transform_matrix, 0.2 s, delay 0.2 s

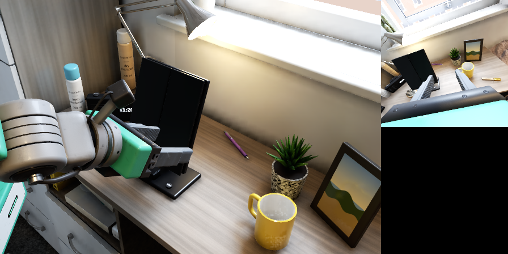R 473 101 298, 57 63 -54, 70 -70 -8, 64. Camera 482 -399 693, 5 81 -59, 100 -6 0
matrix: 0.429 0.705 0.565 0.473 0.331 -0.705 0.627 0.101 0.840 -0.082 -0.536 0.298; gripper: 0.064

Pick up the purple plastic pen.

matrix: 0.394 0.830 0.394 0.541 0.503 -0.554 0.663 0.173 0.769 -0.063 -0.636 0.262
